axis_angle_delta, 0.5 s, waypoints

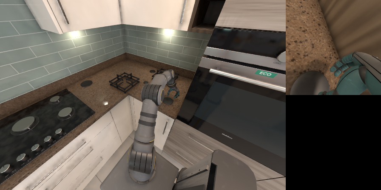R 138 -527 66, 19 11 -98, -84 -50 -22, 45, tips 13 10 104, 18 68 105, 4 68 105. Base. Head -54 43. Camera -12 91 619, 43 -59 -68, -81 -59 0

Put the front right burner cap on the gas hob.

position: -1.1 -0.8 -4.8; rotation: 0.36 0.23 -0.90 2.7; gripper: 4.6; thumb: 0.0 -0.1 0.0; index: 0.0 -0.1 0.0; middle: 0.0 0.0 0.0
base: 0.0 0.0 0.0
